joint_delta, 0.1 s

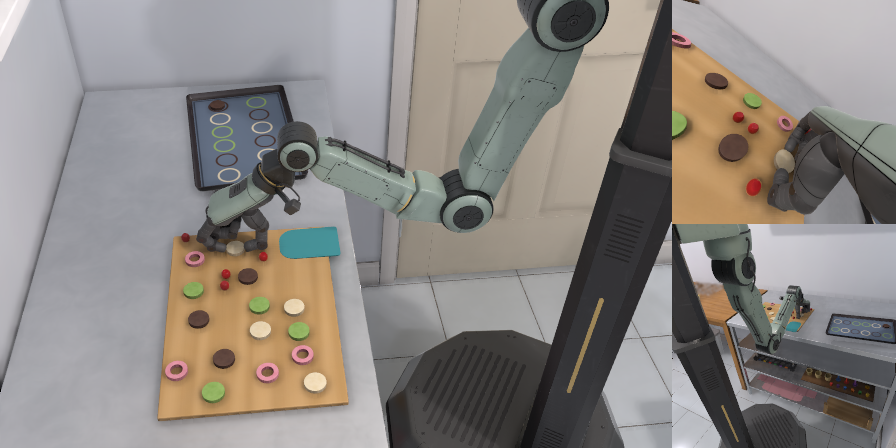R joints -32 10 111 0 -82 0, 538 304 807, 2 1 -100, 85 52 2, 18, tips 22 30 128, 23 81 130, 8 53 86, -14 49 77. Torso joints 571. Base. Camera -112 1126 1796, 35 -66 -67, -89 -46 0

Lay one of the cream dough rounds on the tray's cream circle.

R500501501500498500499t500501500i500499500m500500500r500500499 B500500500
